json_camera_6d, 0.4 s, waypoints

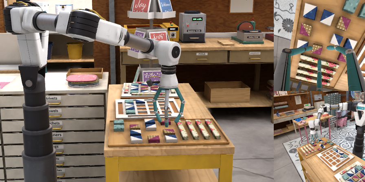R 125 124 1672, 0 97 26, 17 -26 95, 61, tips 0 -37 199, 32 19 200, -32 19 200. Base. Camera 605, -1 -97 -25
{"arm": {"position": [0.125, 0.124, 1.672], "rotation": [-0.986, -0.040, 0.163, 0.168, -0.257, 0.952], "gripper": 0.061, "thumb": [0.000, -0.037, 0.199], "index": [0.032, 0.019, 0.200], "middle": [-0.032, 0.019, 0.200]}, "base": [0.000, 0.000, 0.000]}

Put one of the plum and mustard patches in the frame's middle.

{"arm": {"position": [0.127, 0.157, 1.674], "rotation": [-0.986, -0.034, 0.163, 0.166, -0.252, 0.953], "gripper": 0.062, "thumb": [0.000, -0.037, 0.199], "index": [0.032, 0.019, 0.200], "middle": [-0.032, 0.018, 0.200]}, "base": [0.000, 0.000, 0.000]}
